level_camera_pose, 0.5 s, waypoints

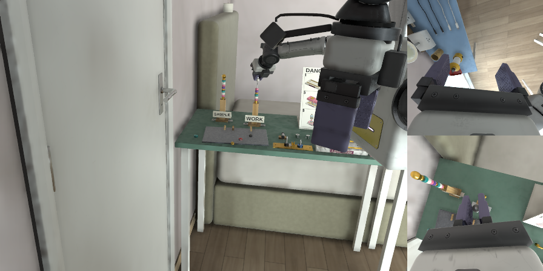R 255 359 1692, -19 71 68, 96 0 27, 15. L 170 147 416, -6 100 -1, 57 4 82, 94. Camera 598, 1 36 93, 100 -2 0
R564590673481571568596500527015 L542537354494600499557504582094

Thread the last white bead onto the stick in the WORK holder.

R564598673481571568596500527034
